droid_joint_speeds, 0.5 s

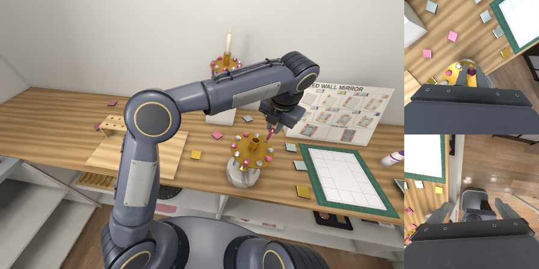R joints -3 -32 -27 87 -35 110 41, 118 -485 1192, 0 0 -100, -98 -21 0, 110. L joints -40 47 26 59 -34 82 23, 432 -187 1133, 19 -18 -96, -65 -76 1, 19. Torso joints 493. Base. Head 8 49. Camera 48 9 1503, 65 9 -75, 14 -99 0

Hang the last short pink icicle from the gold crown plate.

[0.00, 0.00, 0.00, 0.00, 0.00, 0.00, 0.00, 0.00, 0.04, 0.02, 0.06, 0.08, -0.07, -0.05, 0.05, 0.87, 0.001, 0.000, 0.000, 0.000, 0.00, 0.00]
